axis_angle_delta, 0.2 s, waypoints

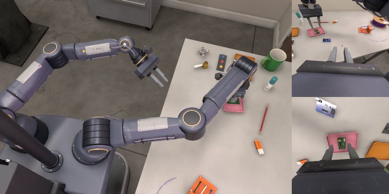R 406 -721 72, 4 -8 -100, 99 10 3, 46. L 360 -399 164, -41 -77 -48, -89 46 2, 23. Camera -213 -441 1055, 48 10 -87, 18 -98 -1

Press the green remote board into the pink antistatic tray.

right position: -0.9 1.5 2.9; rotation: -0.81 -0.59 0.00 8.4
left position: 0.0 0.0 0.0
